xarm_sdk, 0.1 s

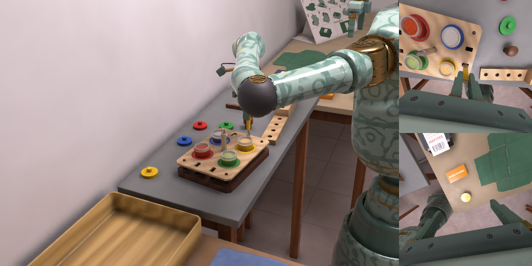R 382 -400 224, 0 -1 -100, 14 -99 1, 110. L 375 317 132, 0 0 -100, 15 -99 0, 13. Base. Camera -338 1256 705, 62 -63 -47, -73 -68 -5
right.set_servo_cartesian([382.3, -400.3, 224.1, 179.7, 0.0, 8.3])
right.set_gripper_position(850)
left.set_servo_cartesian([374.7, 316.6, 131.6, 179.9, -0.2, 8.3])
left.set_gripper_position(99)
base.move(0.0, 0.0, 0.0)

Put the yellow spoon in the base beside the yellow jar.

right.set_servo_cartesian([382.5, -400.3, 224.0, 179.7, 0.0, 8.3])
left.set_servo_cartesian([374.9, 317.6, 108.2, 179.9, -0.3, 8.3])
left.set_gripper_position(52)
